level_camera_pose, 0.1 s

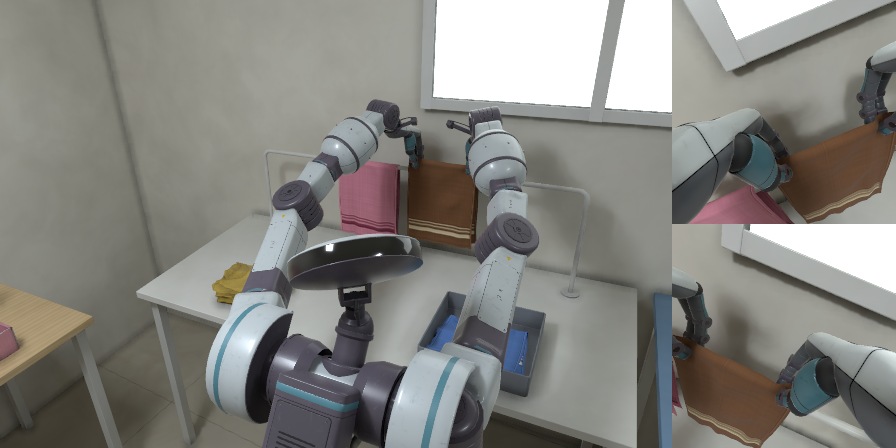R 420 614 1619, -13 97 19, 46 -11 88, 0, tips 21 50 153, 30 69 154, 6 64 155. L 251 616 1707, 23 97 0, -45 10 -89, 0, tips 22 -51 153, 30 -70 154, 6 -68 154. Base. Camera 1816, -2 44 90, 100 4 0
R605654655487597519546489588000t500500500i500500500m500500500 L563654677523597500455510411000t500500500i500500500m500500500 B500500500

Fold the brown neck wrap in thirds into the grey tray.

R604653653489596525546482587000t500504499i499498500m500497499 L562654674526596505455517412000t500497499i500502499m500501499
